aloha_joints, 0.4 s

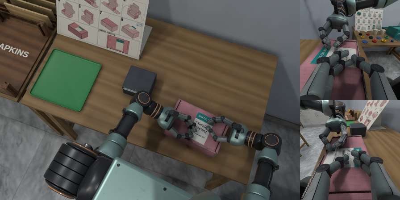R joints 13 -1 64 69 -85 -13, 471 -16 101, 0 93 -37, 100 0 1, 7, tips 0 -11 145, 12 10 147, -12 16 148. L joints 3 4 73 75 -87 -14, 416 43 97, 0 -95 -32, -100 0 0, 0, tips 0 11 145, 12 -10 146, -12 1 142. Torso joints 827. Base. Camera 55 45 1279, 32 16 -93, 45 -89 0
[0.053, 0.061, 1.268, 1.315, -1.510, -0.238, 0.00, 0.000, 0.011, 0.145, 0.012, -0.010, 0.146, -0.012, 0.001, 0.142, 0.224, -0.009, 1.113, 1.197, -1.479, -0.233, 0.05, 0.000, -0.011, 0.145, 0.012, 0.010, 0.147, -0.012, 0.016, 0.148, 0.827, 0.000, 0.000, 0.000]

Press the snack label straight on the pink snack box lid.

[0.206, 0.057, 1.085, 1.293, -1.500, -0.271, 0.04, 0.000, 0.012, 0.145, 0.012, -0.011, 0.146, -0.012, -0.011, 0.147, 0.056, -0.005, 1.283, 1.214, -1.497, -0.221, 0.02, 0.000, -0.011, 0.146, 0.012, 0.010, 0.147, -0.012, 0.005, 0.145, 0.826, 0.000, 0.000, 0.000]
